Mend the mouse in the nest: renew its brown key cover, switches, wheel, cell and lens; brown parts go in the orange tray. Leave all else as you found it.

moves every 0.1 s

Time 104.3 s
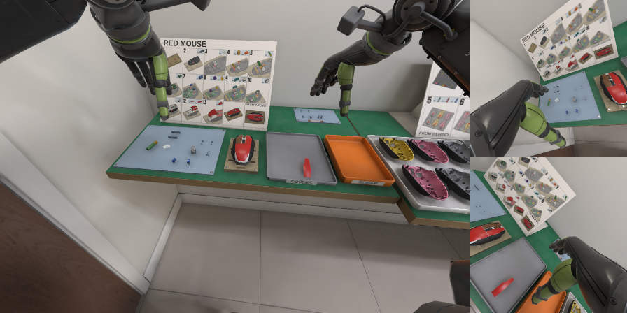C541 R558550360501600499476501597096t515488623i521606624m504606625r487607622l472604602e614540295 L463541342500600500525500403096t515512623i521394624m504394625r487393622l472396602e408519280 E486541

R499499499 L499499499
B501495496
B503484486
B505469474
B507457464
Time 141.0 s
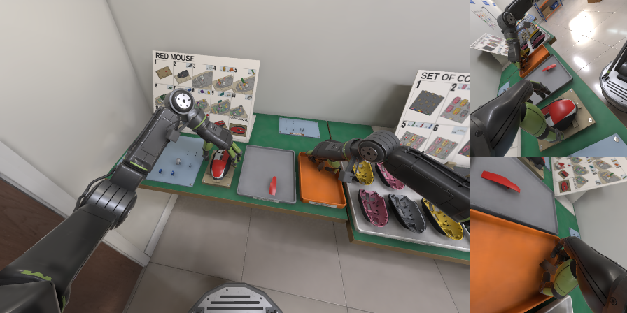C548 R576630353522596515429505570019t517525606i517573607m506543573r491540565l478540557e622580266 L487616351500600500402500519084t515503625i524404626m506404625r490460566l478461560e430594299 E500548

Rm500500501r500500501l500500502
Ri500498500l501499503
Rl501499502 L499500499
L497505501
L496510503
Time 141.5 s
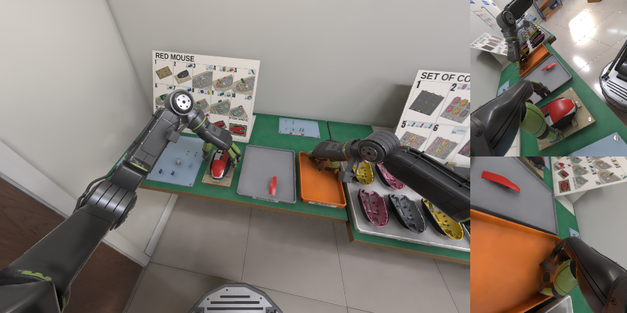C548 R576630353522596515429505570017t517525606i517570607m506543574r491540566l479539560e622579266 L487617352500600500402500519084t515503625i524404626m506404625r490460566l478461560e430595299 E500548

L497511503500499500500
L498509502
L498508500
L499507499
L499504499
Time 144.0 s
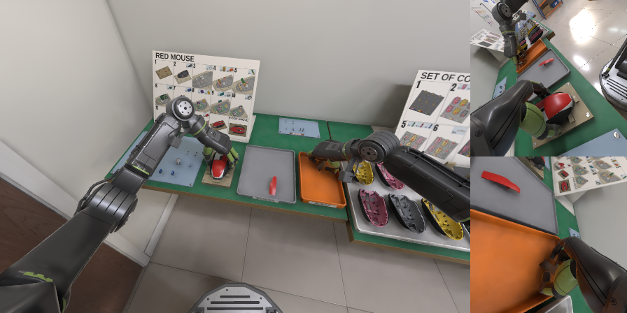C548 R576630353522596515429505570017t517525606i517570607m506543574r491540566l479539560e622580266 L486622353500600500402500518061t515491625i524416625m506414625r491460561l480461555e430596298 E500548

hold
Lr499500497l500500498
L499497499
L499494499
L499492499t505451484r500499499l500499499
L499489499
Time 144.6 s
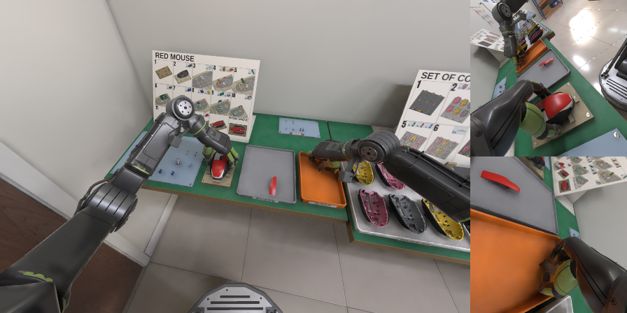C548 R576630353522596515429505570017t517525606i517570607m506543574r491540566l479539560e622579265 L486622352499600500402499518061t515490625i524416625m506414625r490460558l479461552e430596298 E500548

L499487499
L500484499t504451484r500499499l500499499
R499498497500500500500 L500482499
L500480499
L498496498i498527495r500499499l500499499
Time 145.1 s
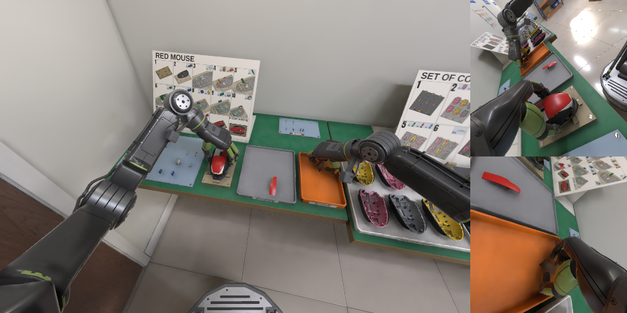C548 R576630353522596515429505570017t517525606i517570607m506543574r491540566l479539560e623579266 L486617353500600501402500518061t515490625i524416625m506414626r490459557l478459551e430594300 E500548

hold
hold
hold
hold
hold
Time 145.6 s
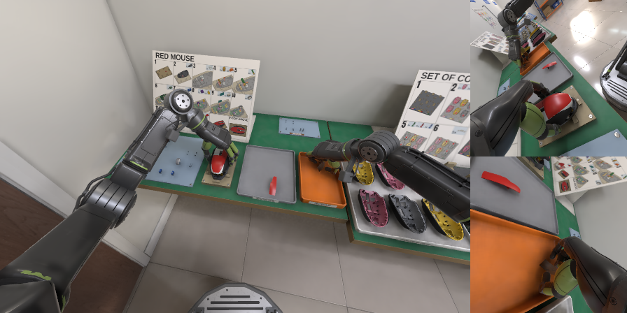C548 R576630353522596515429505570017t517525606i517570607m506543574r491540566l479539560e622579266 L486617353500600500402500518061t515491625i524416625m507414626r490458556l478458550e430594299 E500548

L499499498
hold
hold
Lt504453486i497525496m499526493r499499500
Lt503460490i498521497m499522494
Lt503465493i498519498m499520496
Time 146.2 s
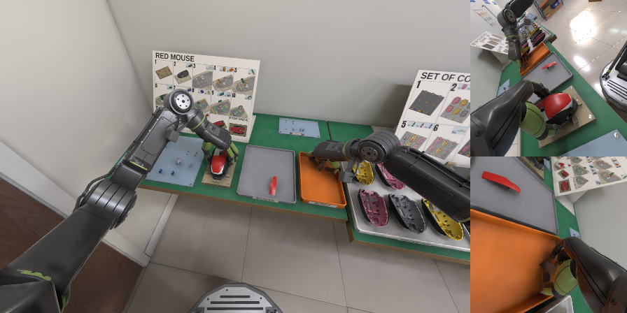C548 R576630353522596515429505570017t517525606i517570607m506543574r491540566l479539560e623579266 L486617353500600500402500518061t515491625i524416625m506415625r490457556l478458550e430594299 E500548

Lt503468494i499517498m500518496
Lt502470495i499516499m500516497
Lt501472496i499515499m500515497
R499498499 L499498499t501474497i499514499m499514498
R499493499 L499494499t501475497i499513499
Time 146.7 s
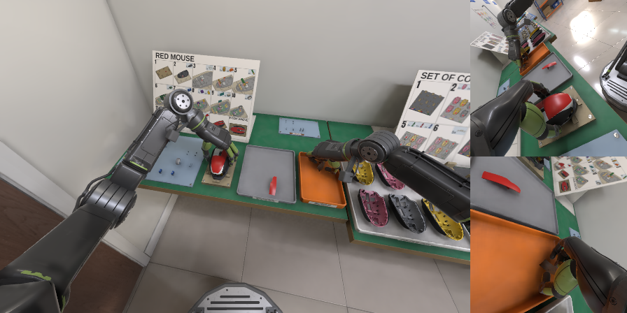C548 R576630353522596515429505570017t517525606i517570607m506543574r491540566l479539560e623579266 L486617353500600500402500518062t515492625i524416626m506415625r490457556l478458550e430594299 E500548

R499486499 L499490500i499512499m500513498
R500475499 L497488501500498500500t501475497m500512498
R501468499499499500500 L495490503500495500500
R503472499498498500500 L490492507500489500500
R506482499498496501500 L486494511500485500500t500476497i499511499
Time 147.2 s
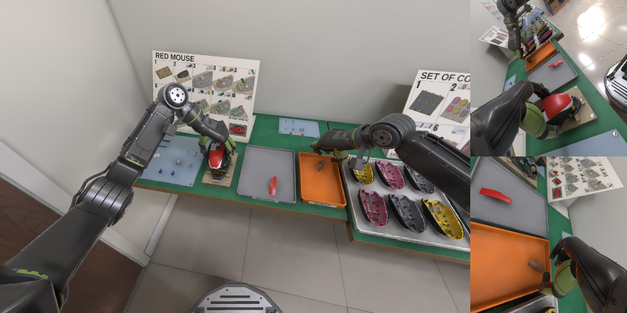C548 R577618353521597514427506569017t517525606i517570607m506543574r491540566l479539560e623576267 L483612355500600500400500506062t515492625i524416625m506415626r490457556l478458550e429593300 E500548

R511490498497493502500 L484497514500482500500
R515493497496491503500 L484499514500482500500
R521496496495489504500 L484499514501482500500
R525497496494486504500 L484499514501482500500
R526498496494485505500 L484499513500482500500
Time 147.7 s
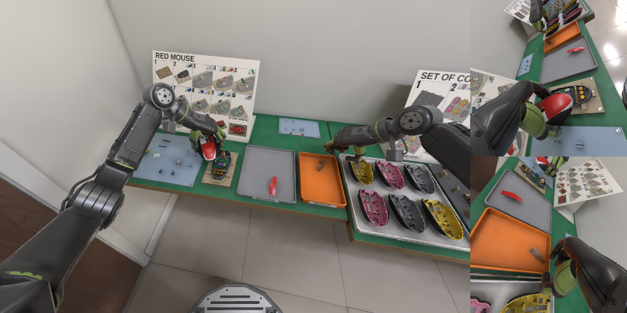C548 R588615352512599509415506552017t517525606i517570607m506543574r491540566l479539560e625573266 L475612363500600500404500473062t515493624i524416625m506415626r490457556l478458550e424594298 E500548

R525498496494485505500 L483499514500481500500
R525499496493485505500 L483499514500481500500
R524499496493485504500 L484499513500482501500
R519498497495488503500 L484499514500482501500
R513498497497492502500 L484499514501482500500
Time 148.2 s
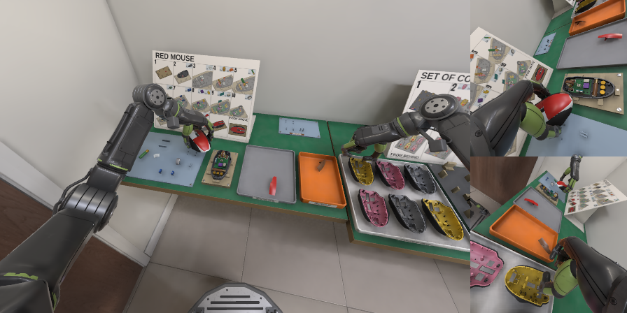C548 R599615350502600500404502529017t517525606i517570607m506543574r491540566l479539560e622573272 L467612371499600500419499442062t515493624i524416625m506415626r490457556l478458550e420594297 E500548

R506498498498496501500 L484499513501482500500
L484499513500482500500
R499499499 L483498514500482500500
L483499514501482501500
L484502513501482501500
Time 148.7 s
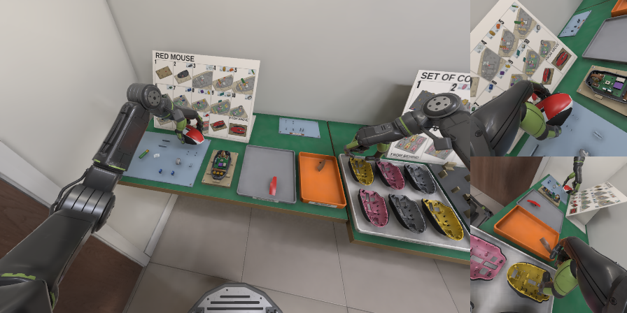C548 R601615350501600499404501527017t517525606i517570607m506543574r491540566l479539560e621573274 L458612379499600500442500418062t515493624i524416625m506415626r490457556l478458550e419594296 E500548

L486504512500483500500
L489507509500487500500
L494508505500493500500
L497512501500497500500
L498514500
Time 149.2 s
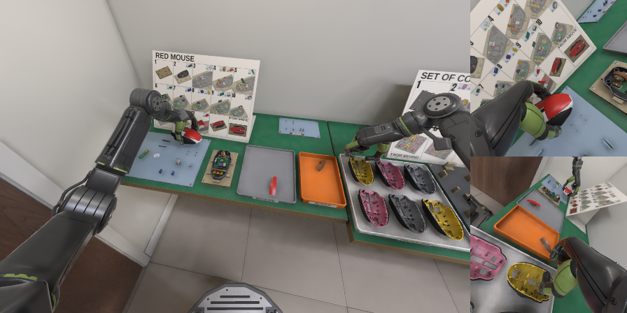C548 R601615350501600498404502527017t517525606i517570607m506543574r491540566l479539560e621573273 L455617383500600499457499410062t515493624i524416625m506415626r490457556l478458550e420595296 E500548

L499517499
L499518499501500500500
L499512499
L499503499
hold
hold
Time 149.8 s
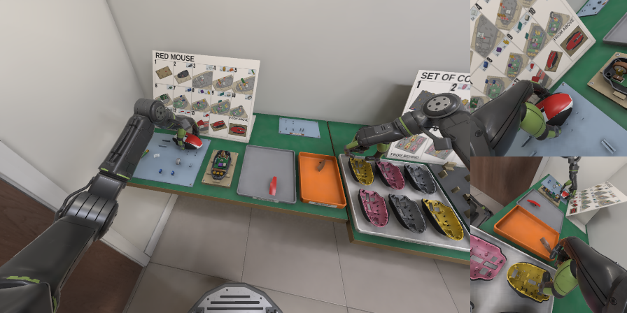C548 R601615350501600498404502527017t517525606i517570607m506543574r491540566l479539560e621573274 L454623383500600500457500410062t515493624i524416625m506415626r490457556l478458550e420598294 E500548

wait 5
L500502500500499501500
L500505501
L501505500
L500504499500500500500
L499502499
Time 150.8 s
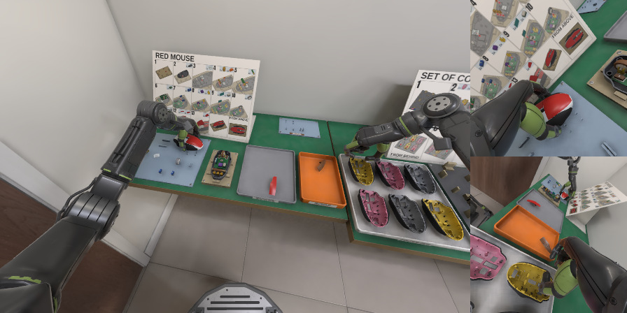C548 R601615350501600498404502527017t517525606i517570607m506543574r491540566l479539560e621573274 L455625383499600500458500409062t515493624i524416625m506415625r490457556l478458550e421598294 E500548

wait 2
Lt501482499i500508500m500508499
Lt500494500i500503500m500503500
Lt500501500i500499500m500499500
Lt500503500i500496500m500496500
Lt500503500i500495500m500495500
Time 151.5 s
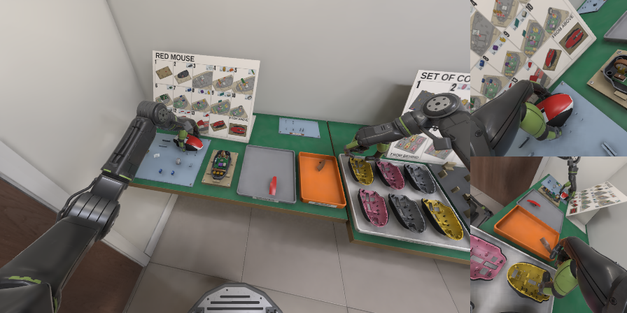C548 R601615350501600499404502527017t517525606i517570607m506543574r491540566l479539560e621573274 L455625384499600500457500410066t515496624i524416625m506415625r490457556l478458550e421598294 E500548

hold
Lt500501500
Li500498500
Li500498500m500498501
hold
Lm500497501
L499500499
L499494499
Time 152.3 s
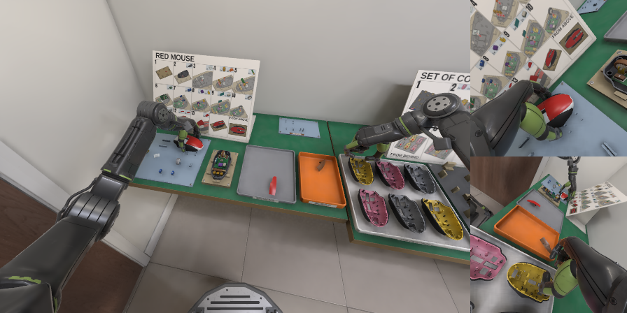C548 R600615350501600499404502527017t517525606i517570607m506543574r491540566l479539560e621573274 L455625384499600500457500409072t515497624i524411625m506411626r490457556l478458550e421598294 E500548

L498487497i500501500
L497481489t500499500i499500500r500501502l500501501
R499498498 L495479480i499500500m500501499r501503503l501502505
L495482478i500499500m500502499r500502506l500501504
L496485482t500499500r500501504l501502504
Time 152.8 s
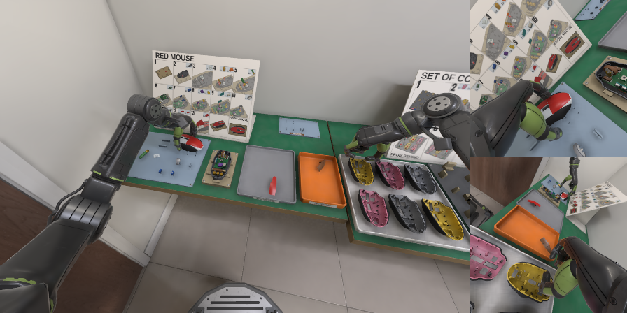C548 R600615349501600499404502527017t517525606i517570607m506543574r491540566l479539560e621573273 L454617377498600500458500409072t515497624i523411625m506410625r490460559l478460554e417598292 E500548

L498492490i501500500r500500503l501501504
L499497497r500500502l501501504
Lr500500502l500500504
Lr500500502l500500502
Lr500500502
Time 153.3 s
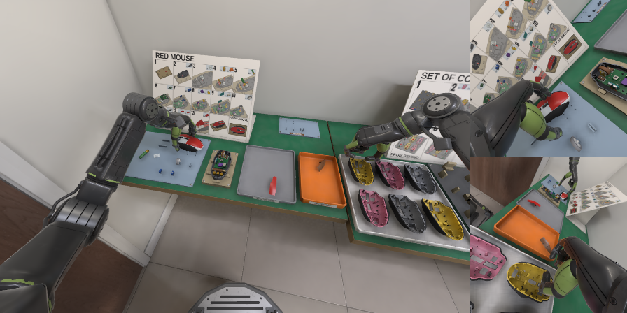C548 R600615350501600498404502527017t517525606i517570607m506543574r491540566l479539560e621573274 L453615375498600500458499409071t515496624i524411625m506411625r490460564l478461559e416598291 E500548

Lt500501500i498497500m500505499
Lt500506500i496492500m499522491
L499499499t500512499i493487499m499541469r500500501
Lt500514499i493487498m500539455
Lm501523460r500500501
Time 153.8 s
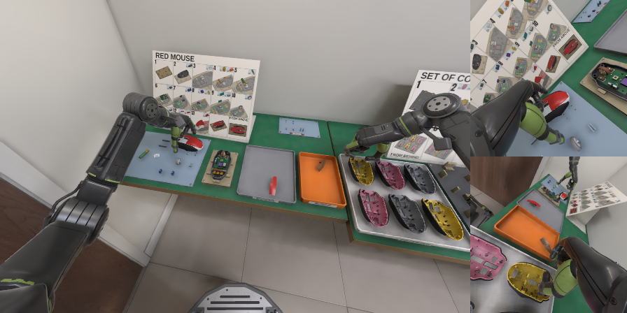C548 R601615350501600498404502527017t517525606i517570607m506543574r491540566l479539560e621573273 L453615375498600500457499409069t515509624i517396624m506454588r490460565l478461559e416598291 E500548

Lt501505499
Lm500501492
hold
Lt500501500m500500499
hold
L499499498500502500500t500485501i500516500
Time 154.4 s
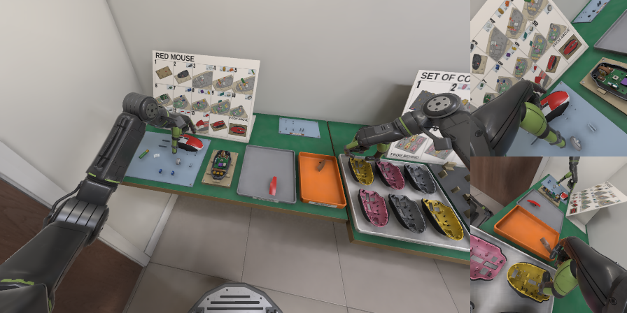C548 R601615350501600498404502527017t517525606i517570607m506543574r491540566l479539560e621573274 L453615375498600500457499410072t515512623i515395624m506457574r490460566l478461559e416598291 E500548

L499499496500505500500t500484501i500518498
L499499494500510500500i500516495
L500500491500514499500t500493496i501514483
L500500490500516499500t501490490i501511486
L499500489500518499500t501489483i501510489
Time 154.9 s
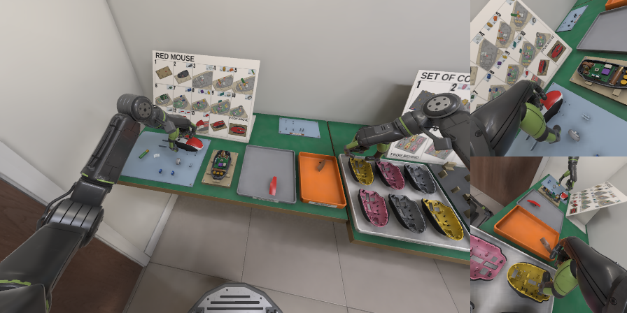C548 R601615350501600498404502527017t517525606i517570607m506543574r491540566l479539560e621573274 L454615371499600500438499422036t516490618i516423609m506457574r490460566l478461559e413598290 E500548

L500500489500518500500t500491486i500503497
L500500489500518500500t500490491i500505499
L500500489500518499500t499499501
L499500489500518499500t500491499i502512496m500500497r500500498l501500498
L500500489500518500500t500498499i500501500m501500500r500500501l501500500
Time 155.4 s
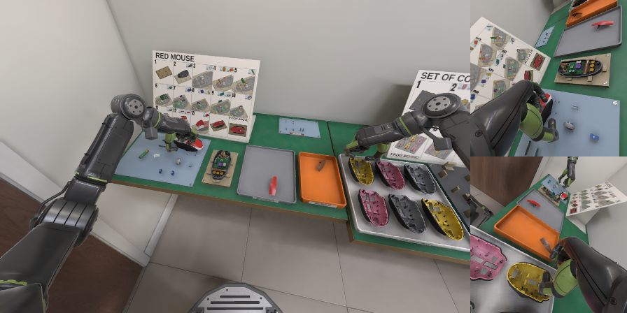C548 R601615350501600498404502527017t517525606i517570607m506543574r491540566l479539560e621573274 L454616366499600501415500447020t516479608i517433606m506456573r490460565l479461559e411597290 E500548

L500500489499518500500t501490496i501507498m500500498r500500499l500500499
L500500489499517499500t501500499i499495502m500500502r500500501l500500501
L500500489500517499500
L500499489500518500500
L500499489500518500500
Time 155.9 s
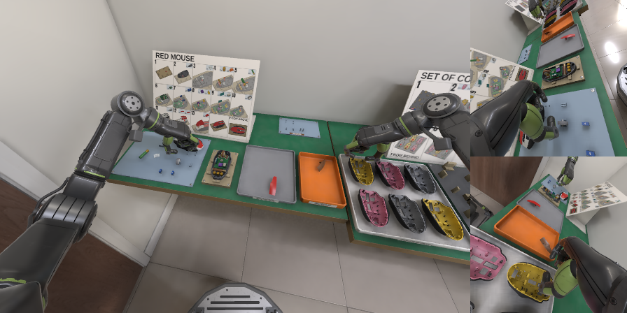C548 R601615350501600499404502527017t517525606i517570607m506543574r491540566l479539560e621573274 L454616360499600500403499477020t517477606i517429607m506457574r490460566l479461559e411595291 E500548

L500500489500518499500
L500501489500518499500
L500500490500518500500
L500500490499517500500
L500503491499514500500
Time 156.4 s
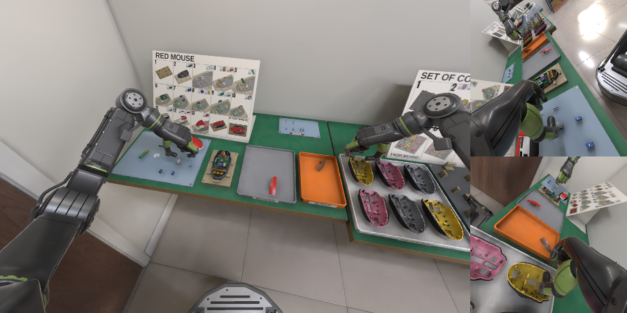C548 R601615350501600498404502527017t517525606i517570607m506543574r491540566l479539560e621573274 L455617355500600500400500510020t517478606i517429607m506457574r490460566l479461559e412593294 E500548

L499506493500511500500
L499506495500506500500
L499503497500502500500
hold
hold
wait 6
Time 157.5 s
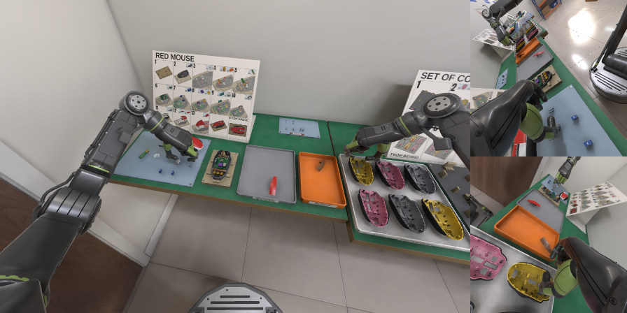C548 R601615350501600498404502527017t517525606i517570607m506543574r491540566l479539560e621573274 L455619354500600500402500518020t517478606i517429607m506457574r490460566l479461559e413593294 E500548

L510499497t499503500i499497500
L523499494
L538500491i500497500
L547500490
L552500489
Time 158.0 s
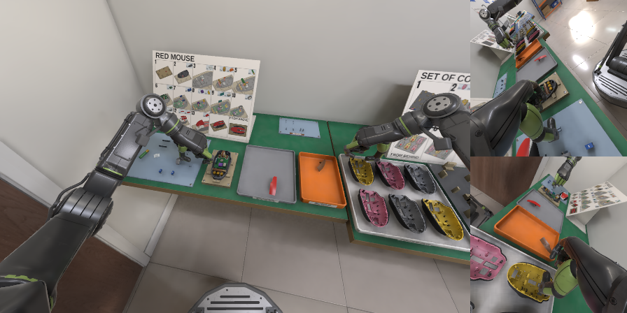C548 R601615350501600498404502527017t517525606i517570607m506543574r491540566l479539560e621573274 L470620351500600500402500518025t516480606i517426607m506457574r490460566l479461559e419596295 E500548

L548499489
L533501492
L516503496
L505507498
L501510498
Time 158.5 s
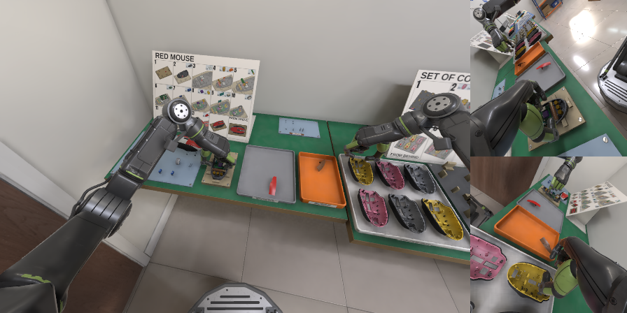C548 R600615350501600498404502527017t517525606i517570607m506543574r491540566l479539560e621573274 L485622348500600500402500517025t516481606i517425607m506457574r490460566l479461559e427598296 E500548

L500507499
hold
hold
hold
hold
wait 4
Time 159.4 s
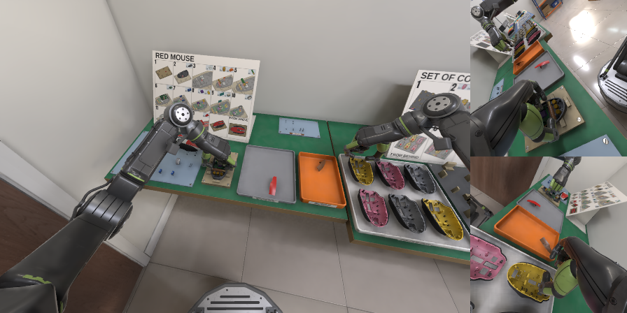C548 R600615350501600498404502527017t517525606i517570607m506543574r491540566l479539560e621573274 L485624348500600500402500517025t516481606i517425607m506457574r490460566l479461559e427599295 E500548

L499501499501501500500
L499504499
L499505499
L499503499
L499501499
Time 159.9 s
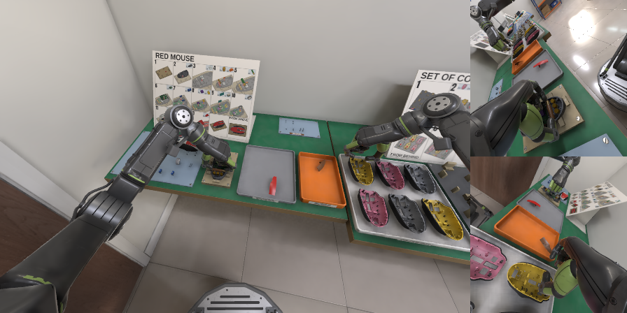C548 R600615350501600499404502527017t517525606i517570607m506543574r491540566l479539560e621573274 L485625348500600501402500518025t516481606i517425607m506457574r490460566l479461559e427599295 E500548

hold
Li499500501
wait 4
L499499499
L499498499
L499497499500500500500
Li499499501
Li500499500
L499500499i500500499
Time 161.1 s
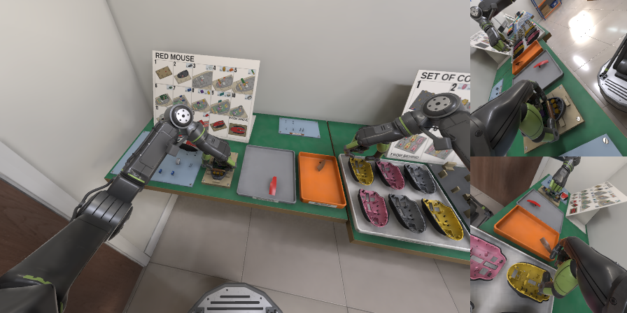C548 R600615350501600498404502527017t517525606i517570607m506543574r491540566l479539560e621573274 L485625348500600501402500518025t516481606i516425608m506457574r490460566l479461559e427599295 E500548

L499502499
L499502499
L499501499
Li500500501
hold
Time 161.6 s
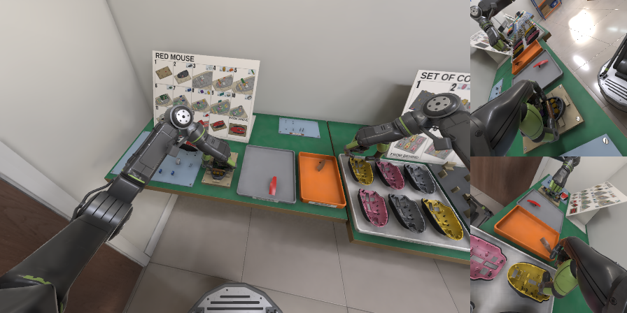C548 R600615350501600499404502527017t517525606i517570607m506543574r491540566l479539560e621573274 L485625348500600501402500518025t516481606i516425607m506457574r490460566l479461559e427600295 E500548

hold
Lt501496500i501505501
hold
L499501499
Lt500500499i500501500
Lt500498499i500503499m500500497r500500498l500499498
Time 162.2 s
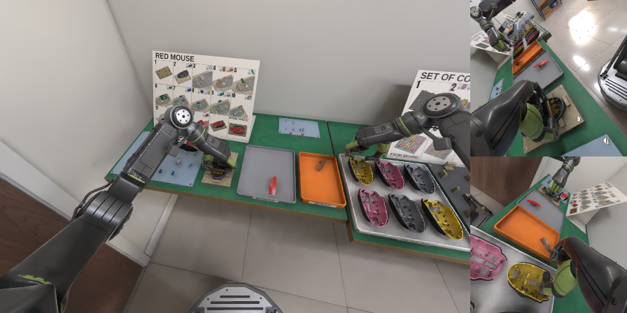C548 R600615350501600499404502527017t517525606i517570607m506543574r491540566l479539560e621573274 L485625348500600501402500518024t516480607i517427608m506457574r490460566l479461559e427599295 E500548

Lr500500497l501500497
Lt500497499m500500497
Lm500500497r500500497l500500498
Lm500500497r500500497l500500498
Lm500500497
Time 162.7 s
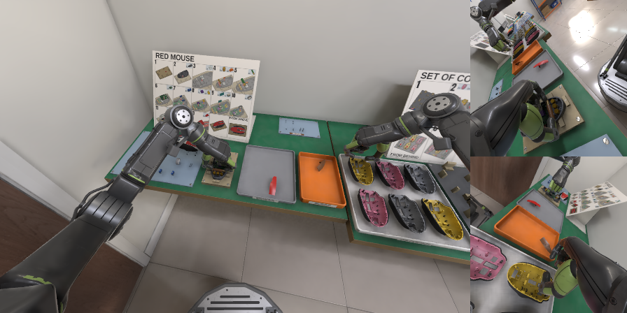C548 R600615350501600499404502527017t517525606i517570607m506543574r491540566l479539560e621573274 L485625348500600501402500518024t516480606i517427607m506456569r490460561l479461555e427599295 E500548

Lm500500497r500499498l500499498
hold
L499500499
L499499499
hold
hold
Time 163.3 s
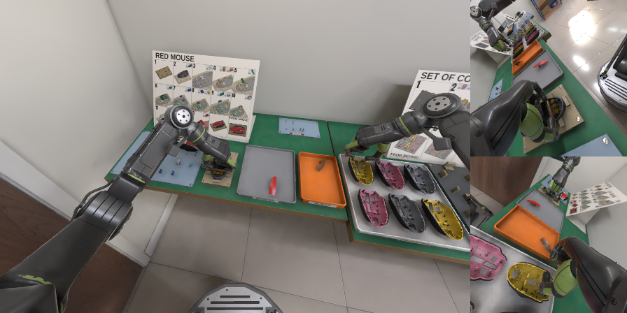C548 R600615350501600498404502527017t517525606i517570607m506543574r491540566l479539560e621573274 L485625348500600501402500518024t516480606i517427608m506456567r490459560l478460554e427599295 E500548

hold
hold
hold
L499499499
hold
L499498499
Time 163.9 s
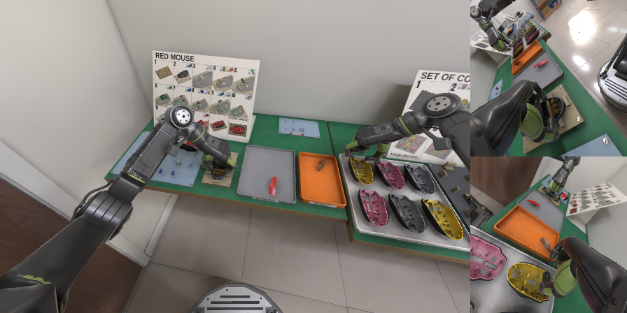C548 R600615350501600498404502527017t517525606i517570607m506543574r491540566l479539560e621573274 L485625348500600501402500518023t516480606i517427608m506456567r490459560l478460554e427599295 E500548

hold
hold
L499498499
L499497499
L499496499
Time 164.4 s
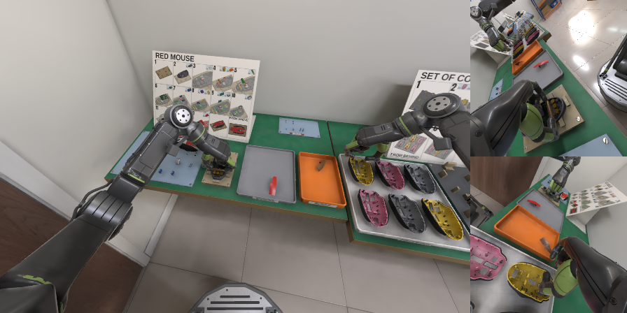C548 R600615350501600498404502527017t517525606i517570607m506543574r491540566l479539560e621573274 L485625348500600501402500518023t516480606i517426608m506456567r490459560l478460554e427599295 E500548

L499495499
L499494499
L499494499
L499494499
L499495500
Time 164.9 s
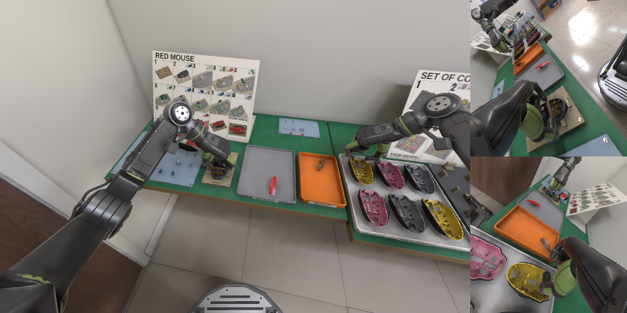C548 R600615350501600498404502527017t517525606i517570607m506543574r491540566l479539560e621573274 L485622348500600501402500518023t516480606i517426608m506456567r490459560l478460554e427598296 E500548

hold
L500499499
hold
hold
L500494499
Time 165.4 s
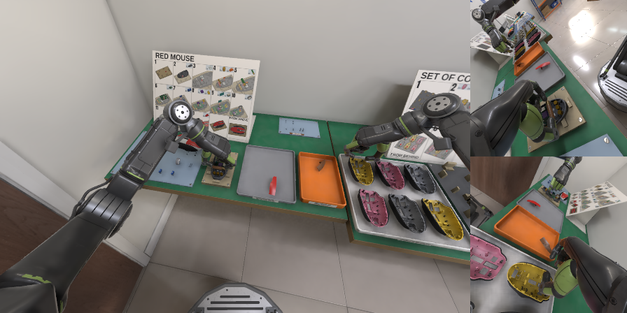C548 R600615350501600498404502527017t517525606i517570607m506543574r491540566l479539560e621573274 L485622348500600501402500518023t516480606i517426608m506456567r490459560l478460554e427598296 E500548

L502490498
L506490497500499500500
L512494496500497500500
L527497493500494500500
L542499489500491500500e514501503
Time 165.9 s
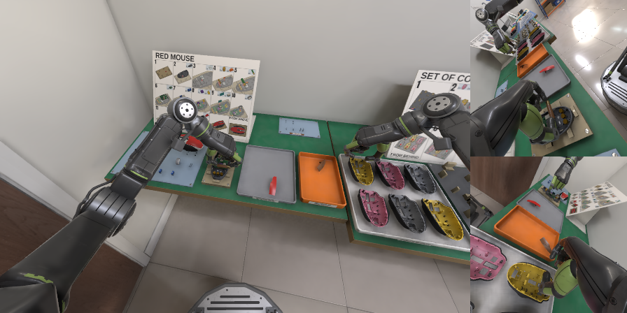C548 R600615350501600498404502527017t517525606i517570607m506543574r491540566l479539560e621573273 L492619347500600501401500514023t516480606i517426608m506456567r490459560l478460554e430598297 E500548

Re500497501 L550499487500489500500e517500503
L550498488500488499500
L551498487500489499500
L550499487500489500500
L551499487501489500500
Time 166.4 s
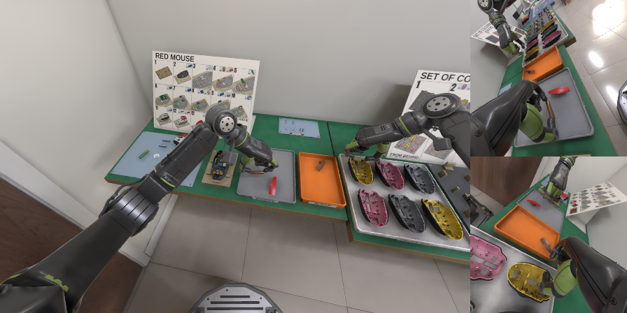C548 R600615349501600498404502527017t517525606i517570607m506543574r491540566l479539560e621572273 L519619341500600500400500493023t516480606i517426608m506456567r490459560l478460554e443599298 E500548

L550499487501489500500e530496502
L550498487500489499500t499498500i501504498r500499499e525487508
L550498488500488499500e523479512
L550498488501488499500e525474513
L550498487501489500500e529471511
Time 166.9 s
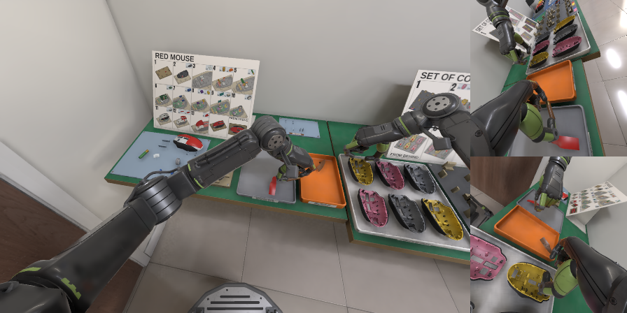C548 R600615350501600498404502527017t517525606i517570607m506543574r491540566l479539560e621572273 L547619335500600500404500472024t516480607i517427607m506456567r490458559l478460554e457591302 E500548

L549500487501489500500e534470508
L545501489500490499500e534471504
L529503493500493499500e524480501
L513507496e512491499
L503513499e504496500
